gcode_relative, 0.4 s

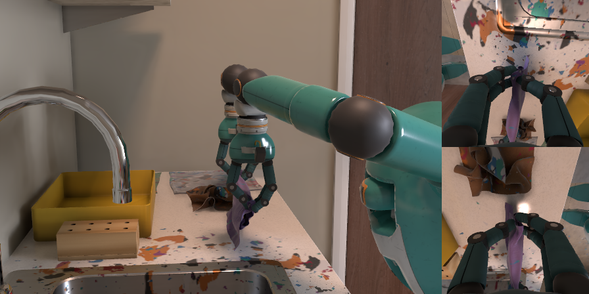R 459 -115 97, -1 0 -100, -100 -1 1, 0, tips 0 -7 143, 12 8 145, -12 8 145. L 463 117 97, 0 -1 -100, 100 0 0, 0, tips 0 6 143, 12 -6 145, -12 -6 145. Base. Camera 637 1159 412, -11 -98 -18, -99 11 -1

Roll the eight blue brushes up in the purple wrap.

T1 G91 G1 X19.9 Y-0.2 Z-10.2
T2 G91 G1 X19.5 Y0.4 Z-8.8
